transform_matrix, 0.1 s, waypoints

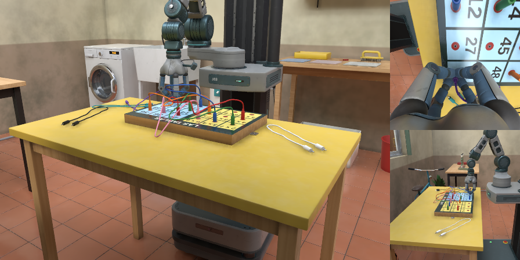R 296 -140 55, 1 -1 -100, 63 -78 1, 5, tips 0 -8 152, 9 0 153, 0 16 155, -14 0 155. Base. Camera 1447 556 349, -84 -44 -31, -46 89 -1
matrix: 0.776 0.631 0.006 0.296 0.631 -0.776 -0.006 -0.140 0.001 0.008 -1.000 0.055; gripper: 0.005; thumb: 0.000 -0.008 0.152; index: 0.009 0.000 0.153; middle: 0.000 0.016 0.155; ring: -0.014 0.000 0.155
base: 0.000 0.000 0.000

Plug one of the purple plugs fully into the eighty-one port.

matrix: 0.776 0.630 0.005 0.297 0.630 -0.776 -0.003 -0.141 0.002 0.005 -1.000 0.056; gripper: 0.004; thumb: 0.000 -0.020 0.155; index: 0.018 0.000 0.155; middle: 0.000 0.018 0.154; ring: -0.017 0.000 0.154
